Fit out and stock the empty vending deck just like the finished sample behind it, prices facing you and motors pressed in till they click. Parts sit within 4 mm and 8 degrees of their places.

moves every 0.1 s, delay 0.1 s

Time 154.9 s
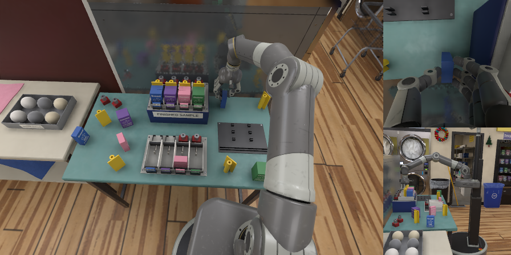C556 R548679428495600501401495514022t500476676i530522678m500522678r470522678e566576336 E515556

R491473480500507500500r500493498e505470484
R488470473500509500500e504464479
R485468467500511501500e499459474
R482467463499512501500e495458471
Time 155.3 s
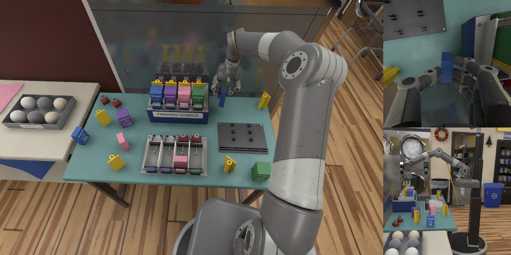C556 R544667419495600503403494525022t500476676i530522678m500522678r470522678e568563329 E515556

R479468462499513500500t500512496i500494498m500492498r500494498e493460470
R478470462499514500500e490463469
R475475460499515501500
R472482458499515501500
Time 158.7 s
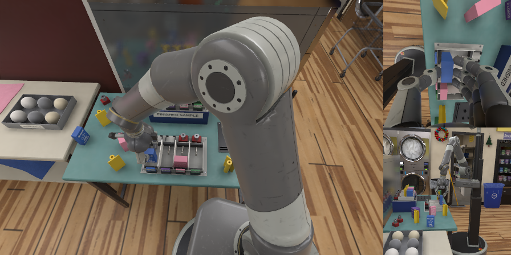C555 R456669335501600507505493600022t500476676i530522678m500522678r470522678e518532293 E515556

R500512499
R500515499
R500518499
R501518499
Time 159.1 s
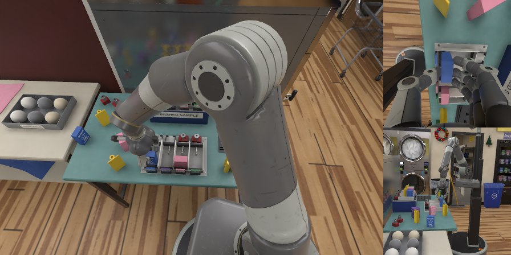C555 R457674334501600506506494600022t500476676i530522678m500522678r470522678e517534295 E515556

R500517499
R500514499e495507507
R501510500e497506506
R501505500e498503503
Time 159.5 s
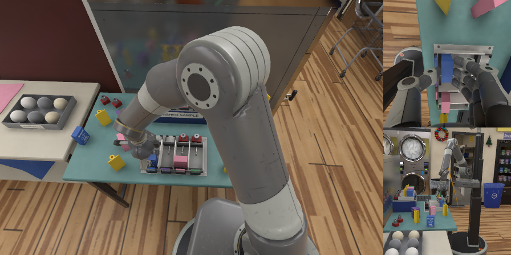C555 R457682334501600506506494600022t500476676i530522678m500522678r470522678e513538299 E515556

R500502500e499501501
Re499501500
hold
hold
hold
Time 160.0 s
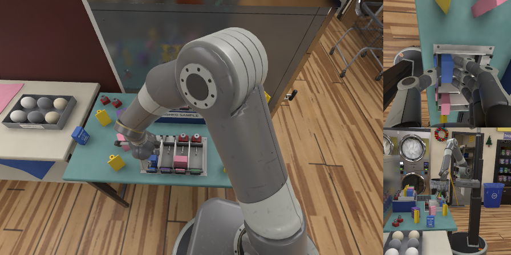C555 R456682334501600506506494600024t500475676i530522678m500522679r470522678e513538299 E515556

Rt500506498i500497499m500496499r500497499
R500502500t500499500i500499500m500499500r500499500
Rt500498500i500502500m500502500r500501500
R501500500t500497500i500503500m500503500r500503500
R501492499t500497500i500504500m500504500r500504500
R500482499t500492500i500508500m500508500r500508500
R501477500t500485500i500515500m500515500r500515500
R503477501500500499500t500478500i500522500m500522500r500522500
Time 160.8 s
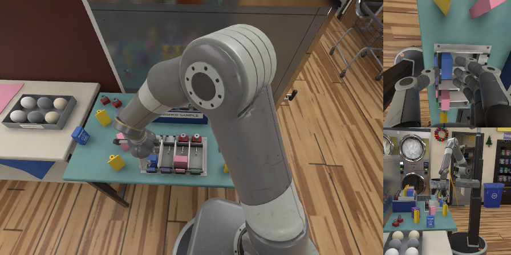C555 R457679334500600506506494600032t500471676i530526678m500526679r470526678e515537298 E515556

R512484504t500479500i500522500m500522500r500522500
R522491506r500515500
R534495508499501500500
R542495510
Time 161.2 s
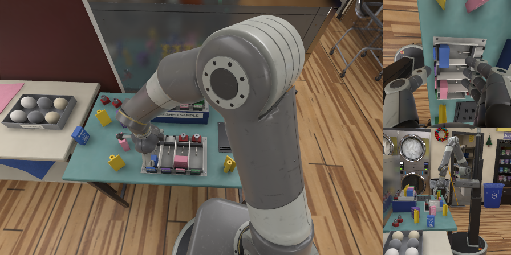C555 R464671336501600506506493600079t500449676i530550678m500551679r470551678e520532294 E515556

R548497510
R552498509499500500500
R554499508t500499500
R555499506
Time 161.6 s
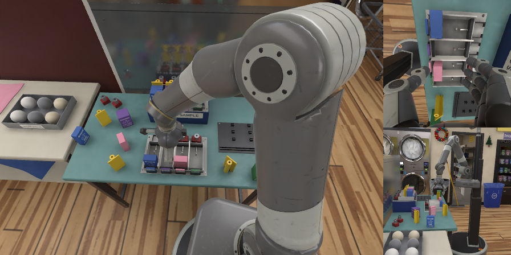C555 R482670340501600506506494600082t500447676i530552678m500552679r470552678e531528291 E515556

R554499503499501500500
R554498501
R555498499
R555499497499501499500
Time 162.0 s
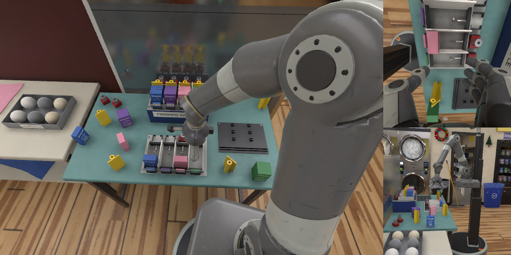C555 R509669341500600505507495600082t500446676i530552678m500552679r470552678e542524286 E515556

R554499495
R554498494
R554499491
R554499488499501500500
